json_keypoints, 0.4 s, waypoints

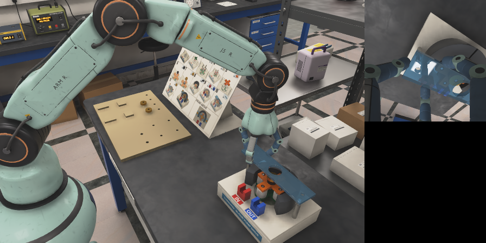R 452 -373 158, 0 0 -100, -29 -96 0, 57, tips 0 -35 146, 33 19 146, -32 18 146. Base. Camera -112 -650 691, 58 58 -58, 70 -72 -3
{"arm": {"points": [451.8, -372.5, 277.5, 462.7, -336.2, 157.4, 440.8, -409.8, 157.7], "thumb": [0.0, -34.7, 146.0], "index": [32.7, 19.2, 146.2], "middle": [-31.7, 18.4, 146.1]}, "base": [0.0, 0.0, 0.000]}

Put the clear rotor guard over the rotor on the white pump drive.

{"arm": {"points": [451.5, -368.2, 273.8, 460.9, -340.2, 153.4, 443.2, -399.7, 154.2], "thumb": [0.0, -21.8, 142.1], "index": [11.7, 9.2, 139.2], "middle": [-10.7, 9.4, 139.1]}, "base": [0.1, 0.2, 0.000]}
